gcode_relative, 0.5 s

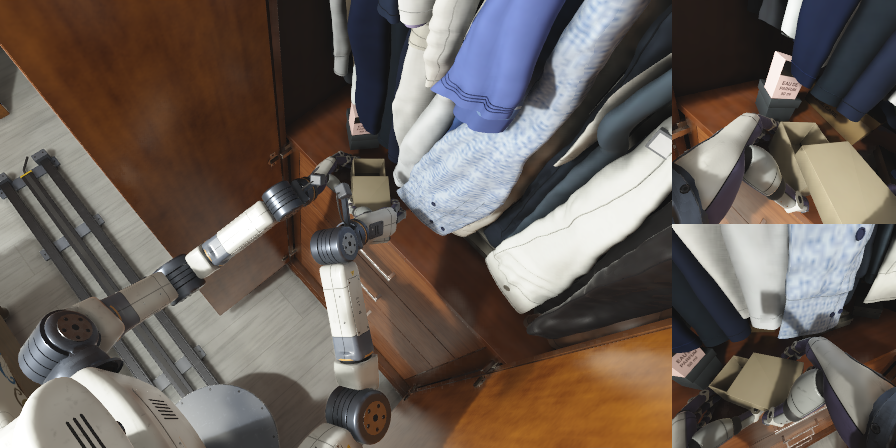R 715 104 1226, 41 52 -75, 78 -62 0, 82, tips 14 -4 124, 23 94 126, 6 93 125, -10 41 61, -21 40 55. L 755 199 1163, 63 -56 -53, -66 -75 1, 96, tips 15 15 121, 21 -106 124, 4 -109 124, -13 -103 121, -28 -100 104. Base. Camera 305 -137 2224, 29 25 -92, 75 -66 6

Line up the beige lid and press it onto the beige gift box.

T1 G91 G1 X39.8 Y34.3 Z-4.1 A3.7 B-0.9 C1.0 S67.8
T2 G91 G1 X0.0 Y0.0 Z0.0 A0.0 B0.0 C0.0 S95.5
